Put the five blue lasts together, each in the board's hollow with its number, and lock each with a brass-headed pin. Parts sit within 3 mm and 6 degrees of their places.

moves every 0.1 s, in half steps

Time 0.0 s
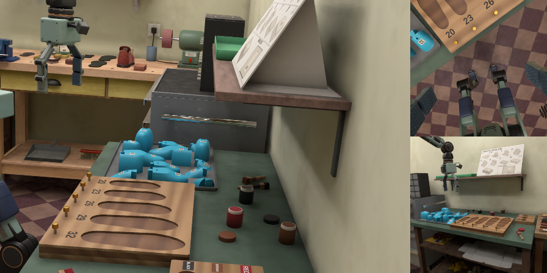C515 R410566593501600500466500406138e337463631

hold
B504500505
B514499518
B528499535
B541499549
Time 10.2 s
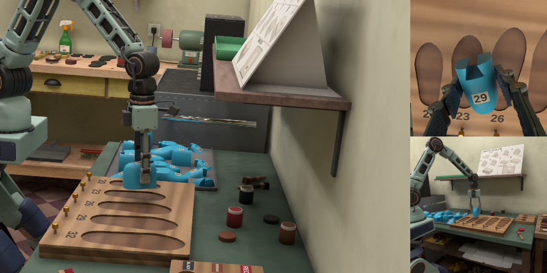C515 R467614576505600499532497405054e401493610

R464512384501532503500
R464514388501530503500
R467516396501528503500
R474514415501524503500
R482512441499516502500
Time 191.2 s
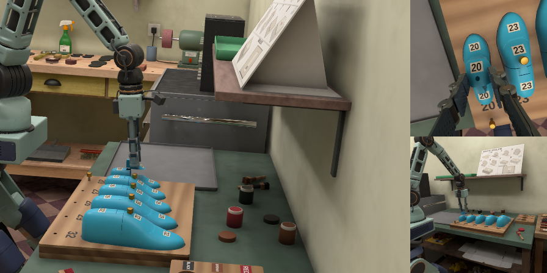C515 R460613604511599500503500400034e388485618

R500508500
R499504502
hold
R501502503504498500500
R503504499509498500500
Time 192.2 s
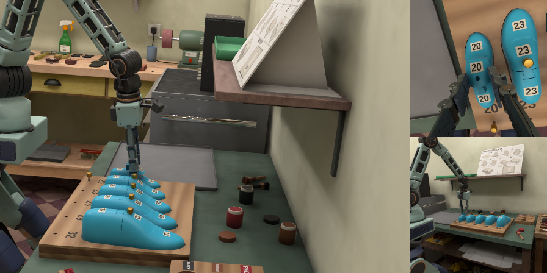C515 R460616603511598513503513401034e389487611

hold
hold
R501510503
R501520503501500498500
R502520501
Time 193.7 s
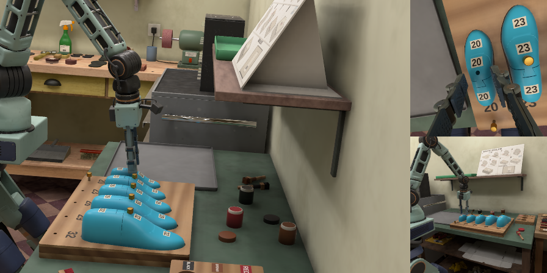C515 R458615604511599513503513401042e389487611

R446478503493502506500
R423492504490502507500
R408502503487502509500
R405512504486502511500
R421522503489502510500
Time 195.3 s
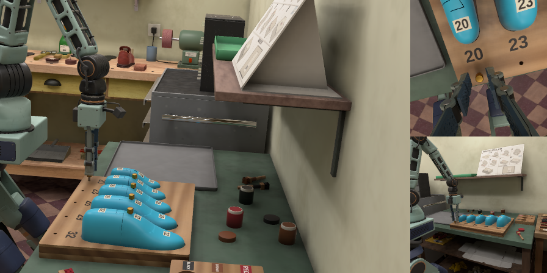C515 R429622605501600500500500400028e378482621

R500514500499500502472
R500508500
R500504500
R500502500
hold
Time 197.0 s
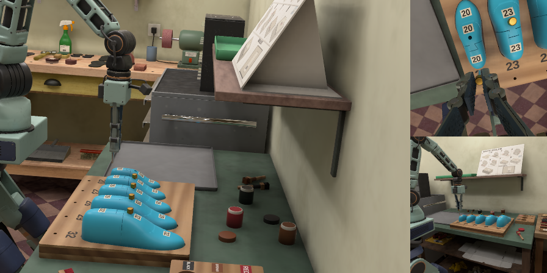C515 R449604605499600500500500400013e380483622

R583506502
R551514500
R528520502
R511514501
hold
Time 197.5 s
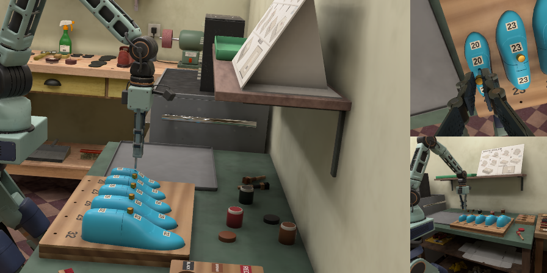C515 R462607605500600500500500400013e390487616

hold
R499504497
R499510497503500499500
R501510498
R500508500
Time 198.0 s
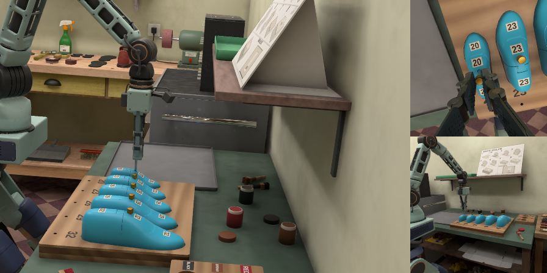C515 R462609604501600501500501400013e391487615

R499508502
R498508499
R498508499
R500508500
hold
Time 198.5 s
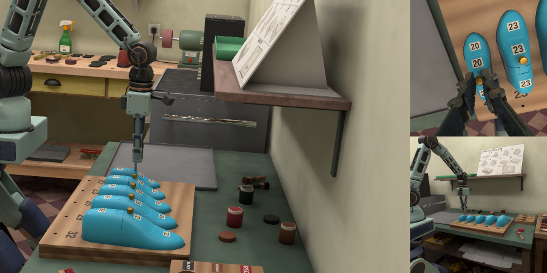C515 R462610605501600501500501400013e392488614

hold
R500502500
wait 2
R500504500
R501508498
R499516497
R498522499
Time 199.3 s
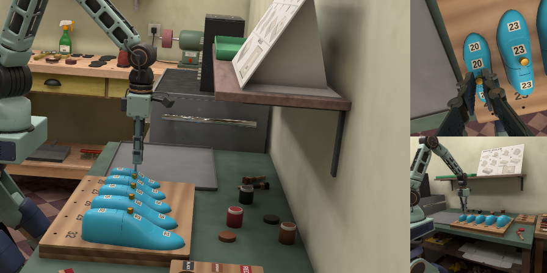C515 R462612604501600501500501400013e393488614

R500524500
R500522500
R500516500
R500510500
R500506500
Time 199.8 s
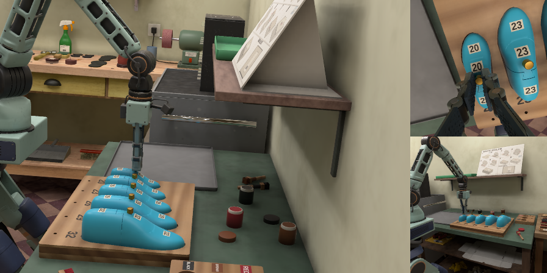C515 R462617604501600501500501400013e395489613

hold
hold
R500502500
R500500500500500500510
hold
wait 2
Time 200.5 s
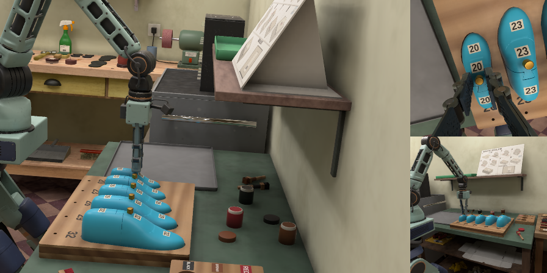C515 R462617604501600501500501400023e395489613

hold
hold
R500488500500500500540
R497476501500500500540
R480466500500500500540
R458458500500500500540
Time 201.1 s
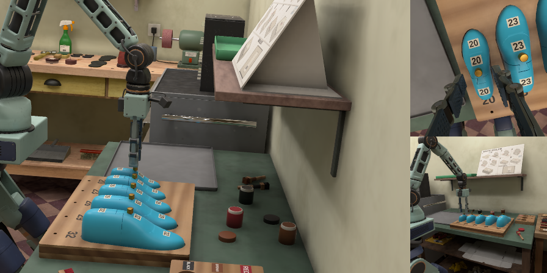C515 R459611604501600501500501400054e391487615

R438446500500500500540
R427438501500500500540
R431440501500500500540
R440448501499500502540
R458466500501500503535
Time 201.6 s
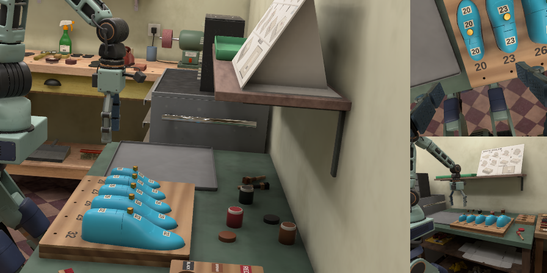C515 R441596604502600500500500400125e370481628

R476480500
R489492499
hold
hold
hold
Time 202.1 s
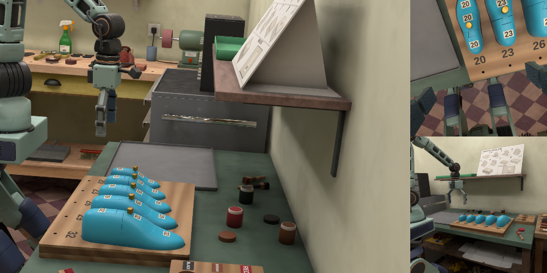C515 R439594604501600501500501400138e367480630

hold
hold
hold
hold
hold
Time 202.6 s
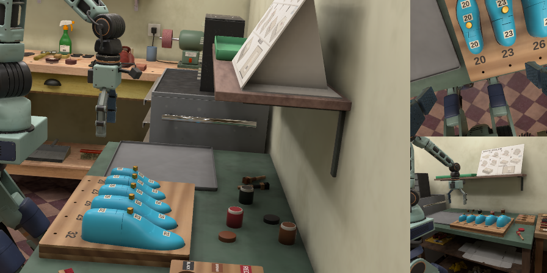C515 R439594604501600501500501400138e367480630

hold
hold
hold
hold
hold
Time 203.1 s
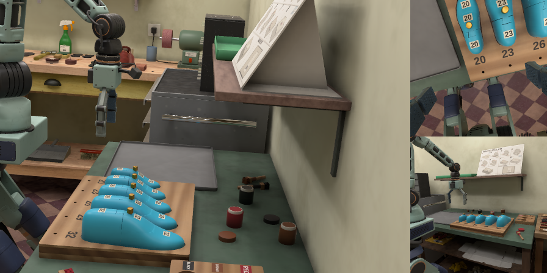C515 R439594604501600501500501400138e367480630

done
